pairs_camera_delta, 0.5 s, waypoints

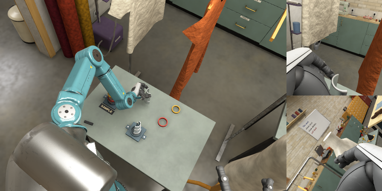R 225 183 495, 20 -85 49, 95 29 11, 96, tips 15 -12 123, 21 106 124, 4 106 125. L 29 -20 1276, 69 21 70, 20 86 -46, 19, tips 15 -23 124, 14 -71 125, 6 -44 66. Base. Camera 1247, 8 -48 -87

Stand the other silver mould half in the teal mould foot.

R: position x=+0 y=+1 z=+0 | L: position x=-65 y=+48 z=-35 rotation rx=-1.6 ry=+8.9 rz=+18.3 grip=-15 thumb thumb_x=+3 thumb_y=-27 thumb_z=-8 index index_x=+4 index_y=+26 index_z=-9 middle middle_x=+0 middle_y=-1 middle_z=-3
